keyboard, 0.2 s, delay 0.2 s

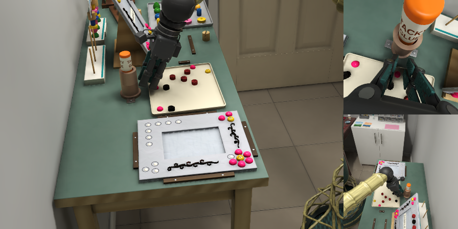R -107 653 1086, -41 91 -5, -12 0 99, 23. Camera 1510, -4 58 81, 100 6 0

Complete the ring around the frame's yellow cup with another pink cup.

> f1
